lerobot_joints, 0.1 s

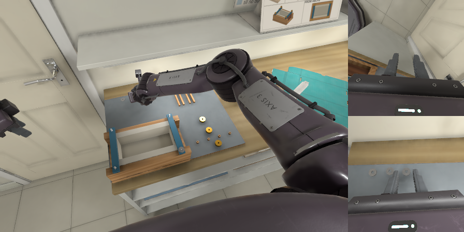R joints 83 3 -125 54 -28 -24 -40, 727 -21 44, 72 5 -69, 8 -100 1, 30. L joints 110 63 -111 95 -77 4 63, 527 360 200, 17 0 -99, 85 51 14, 32. Torso joints 815. Base. Head -16 54. Camera 127 -18 656, 56 -16 -81, -28 -96 0
{"right_j1.pos": 82.8, "right_j2.pos": 3.0, "right_j3.pos": -125.0, "right_j4.pos": 54.3, "right_j5.pos": -28.4, "right_j6.pos": -23.9, "right_j7.pos": -39.5, "right_grip.pos": 27, "left_j1.pos": 110.0, "left_j2.pos": 62.9, "left_j3.pos": -111.5, "left_j4.pos": 95.5, "left_j5.pos": -77.1, "left_j6.pos": 3.5, "left_j7.pos": 62.6, "left_grip.pos": 29, "t1.pos": 814.5, "forward.pos": 0.0, "left.pos": 0.0, "turn_left.pos": 0.0, "pan.pos": -16.0, "tilt.pos": 53.8}

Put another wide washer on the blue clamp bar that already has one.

{"right_j1.pos": 80.6, "right_j2.pos": 0.8, "right_j3.pos": -125.4, "right_j4.pos": 48.4, "right_j5.pos": -27.1, "right_j6.pos": -21.4, "right_j7.pos": -41.0, "right_grip.pos": 27, "left_j1.pos": 110.0, "left_j2.pos": 62.8, "left_j3.pos": -111.5, "left_j4.pos": 95.5, "left_j5.pos": -77.1, "left_j6.pos": 3.5, "left_j7.pos": 62.6, "left_grip.pos": 29, "t1.pos": 814.5, "forward.pos": 0.0, "left.pos": 0.0, "turn_left.pos": 0.0, "pan.pos": -16.0, "tilt.pos": 53.8}
